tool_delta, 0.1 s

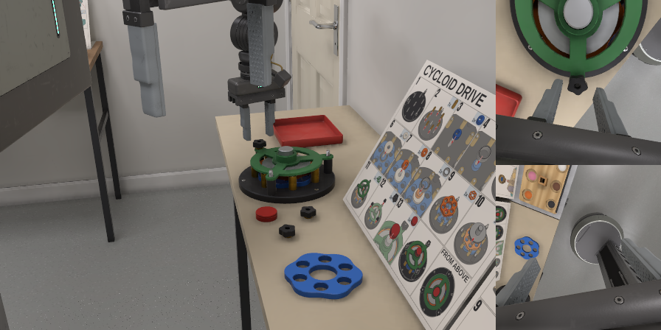R -39 133 505, 0 100 0, -74 0 -68, 110. L 2 421 1193, 0 100 1, -91 0 -42, 42. Base. Camera 511, -2 38 92, 100 5 0

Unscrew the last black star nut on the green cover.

R500500500 L500500503500500499500 B500500500
